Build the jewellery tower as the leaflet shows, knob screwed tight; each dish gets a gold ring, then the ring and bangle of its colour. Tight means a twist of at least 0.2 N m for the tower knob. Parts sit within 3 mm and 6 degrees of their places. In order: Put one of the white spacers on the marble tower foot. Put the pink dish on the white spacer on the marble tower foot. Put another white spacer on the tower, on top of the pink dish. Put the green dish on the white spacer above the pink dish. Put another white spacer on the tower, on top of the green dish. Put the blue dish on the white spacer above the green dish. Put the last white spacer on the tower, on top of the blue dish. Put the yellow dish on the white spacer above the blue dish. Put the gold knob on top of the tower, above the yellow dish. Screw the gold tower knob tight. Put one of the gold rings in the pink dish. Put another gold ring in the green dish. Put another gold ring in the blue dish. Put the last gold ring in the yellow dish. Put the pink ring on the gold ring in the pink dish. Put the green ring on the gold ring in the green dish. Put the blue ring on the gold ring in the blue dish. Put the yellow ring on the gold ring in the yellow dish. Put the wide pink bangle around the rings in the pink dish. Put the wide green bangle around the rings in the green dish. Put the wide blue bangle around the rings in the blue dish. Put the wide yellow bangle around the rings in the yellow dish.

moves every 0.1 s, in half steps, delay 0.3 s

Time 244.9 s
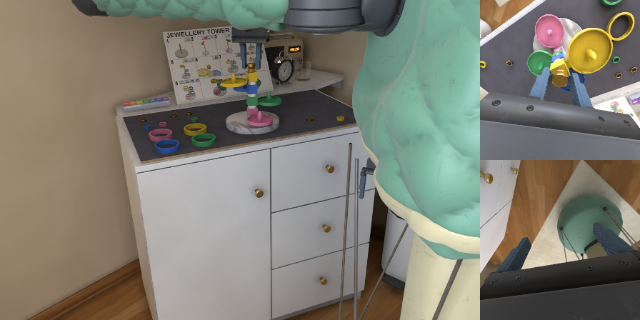C525 R600671534492598484590500456110e727601520 L504582597500600501403500524035e419514505

L502502497500384500500
L501498498500382500500e508502513
L501500498500384500500
L503500499500384500500e508502513
L504500498500384500500
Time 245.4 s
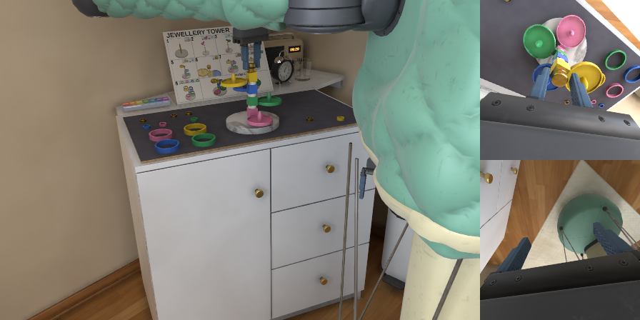C525 R600671534492598484590500456110e727601520 L505582597500600500430500428035e419515505

L502500497500382500500
L502502497500384500500e506506509
L501500498500384500500
L503498499500382500500e505498508
L502502497500384500500
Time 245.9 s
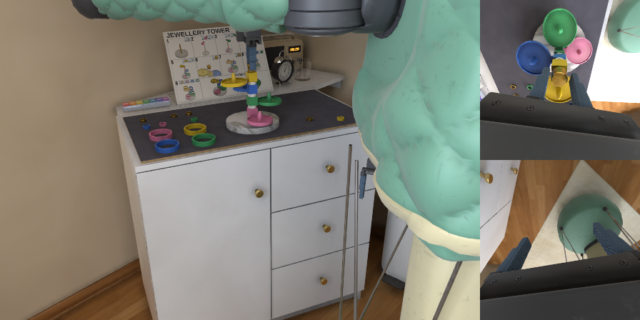C525 R600671534492598484590500456110e727601521 L505582597500600500526500403035e419516505

L503500499500382500500e505500508
L503500499500382500500
L503500499500382500500
L502500497500382500500e506506509
L502502497500382500500
